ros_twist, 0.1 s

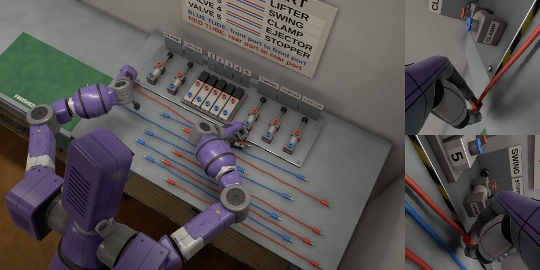R 650 -197 26, 4 -64 -77, 100 -3 7, 0, tips 11 35 124, 18 57 125, 7 44 67, -10 40 59. L 646 364 36, 3 65 -76, -100 -5 -7, 2, tips 12 -34 125, 16 -57 126, 7 -45 63, -10 -44 56. Base. Camera 13 -446 1482, 36 25 -90, 51 -86 -3

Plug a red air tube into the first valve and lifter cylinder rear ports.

right_twist: {linear: {x: -0.043, y: 0.010, z: 0.077}, angular: {x: 0.48, y: -0.06, z: -0.45}}
right_gripper: {position: 0.000}
right_thumb: {thumb_x: 0.000, thumb_y: 0.000, thumb_z: 0.000}
right_index: {index_x: 0.000, index_y: 0.000, index_z: 0.000}
right_middle: {middle_x: 0.000, middle_y: 0.000, middle_z: -0.014}
right_ring: {ring_x: 0.000, ring_y: 0.000, ring_z: 0.000}
left_twist: {linear: {x: -0.038, y: -0.002, z: 0.080}, angular: {x: -0.47, y: -0.11, z: 0.51}}
left_gripper: {position: 0.000}
left_thumb: {thumb_x: 0.000, thumb_y: 0.000, thumb_z: 0.000}
left_index: {index_x: 0.000, index_y: 0.000, index_z: 0.000}
left_middle: {middle_x: 0.000, middle_y: 0.000, middle_z: 0.000}
left_ring: {ring_x: 0.000, ring_y: 0.000, ring_z: 0.000}
cmd_vel: {linear: {x: 0.000, y: 0.000}, angular: {z: 0.00}}
